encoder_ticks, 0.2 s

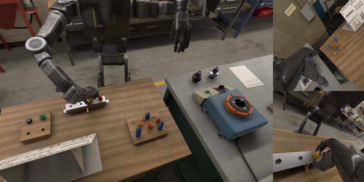R joints 76 19 -93 61 -65 94 61, 444 -99 899, 0 1 -100, -94 35 0, 34, tips 15 22 124, 24 71 125, 6 71 125, -10 41 63, -22 40 58. L joints 106 86 -66 128 91 -93 41, 336 352 1223, 0 0 -100, -100 0 0, 96, tips 15 12 123, 21 -106 124, 4 -106 125, -13 -107 122, -28 -104 102. Torso joints 361. Base. Camera 967 97 1640, -62 9 -78, 7 100 6
2917,2268,988,2747,1311,3117,2740,34,15,22,124,24,71,125,6,71,125,-10,41,63,-22,40,58,3251,3028,1301,3500,3079,987,2516,96,15,12,123,21,-106,124,4,-106,125,-13,-107,122,-28,-104,102,361,0,0,2048

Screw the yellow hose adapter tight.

2940,2179,937,2694,1233,3240,2481,34,15,21,124,24,71,125,7,72,125,-10,41,65,-21,40,59,3252,3027,1301,3500,3080,987,2517,96,15,12,123,21,-106,124,4,-106,125,-13,-107,122,-28,-104,102,361,0,0,2048
